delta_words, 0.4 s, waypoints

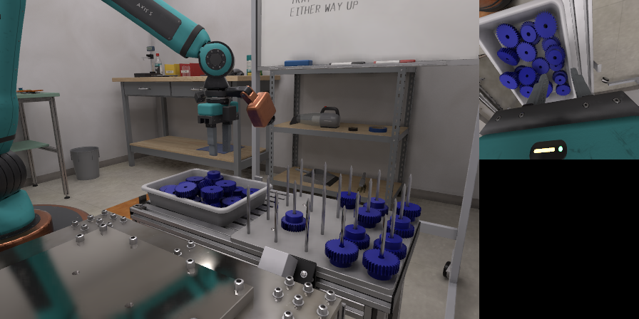R -54 184 827, 0 100 -1, 59 0 81, 44. Camera 300, 0 25 97, 100 1 0

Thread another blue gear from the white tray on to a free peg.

R left 19 down 3 away 7 tipaway 0
